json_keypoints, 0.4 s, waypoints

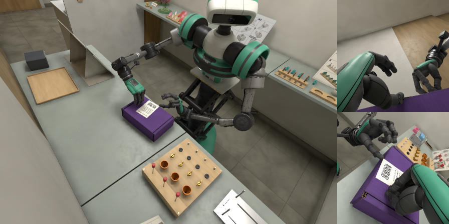R 508 -98 901, -1 14 -99, -20 97 14, 0, tips 12 41 120, 21 48 125, 3 49 124, -12 51 122, -28 53 109. L 421 -8 918, 90 -40 17, 15 -7 -99, 45, tips 16 -17 124, 24 -76 125, 6 -77 125, -10 -40 66, -21 -39 59. Base. Camera 896 490 1574, -50 -47 -73, -76 65 11
{"right": {"points": [509.6, -115.1, 1019.4, 509.8, -107.8, 899.2, 505.8, -88.4, 902.0], "thumb": [11.6, 41.4, 120.4], "index": [21.5, 47.8, 124.8], "middle": [2.7, 49.0, 124.1], "ring": [-12.2, 50.7, 121.7], "little": [-27.7, 53.3, 109.5]}, "left": {"points": [312.7, 39.2, 897.7, 426.0, -10.8, 886.1, 416.0, -6.1, 950.1], "thumb": [15.7, -16.5, 124.2], "index": [23.5, -76.1, 125.0], "middle": [6.0, -76.6, 125.0], "ring": [-9.6, -40.4, 65.9], "little": [-21.3, -39.2, 59.5]}, "base": [0.0, 0.0, 0.000]}

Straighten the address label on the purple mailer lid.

{"right": {"points": [510.9, -115.8, 1012.9, 510.1, -108.9, 892.7, 506.1, -89.5, 895.5], "thumb": [11.4, 42.6, 120.4], "index": [21.4, 47.5, 125.4], "middle": [2.3, 51.6, 126.5], "little": [-27.7, 53.2, 109.5]}, "left": {"points": [315.5, 37.2, 901.3, 428.6, -12.7, 890.6, 418.7, -8.1, 953.3], "thumb": [15.0, -17.9, 124.1], "ring": [-9.6, -40.4, 66.0], "little": [-21.1, -39.2, 59.5]}, "base": [0.0, 0.1, 0.000]}
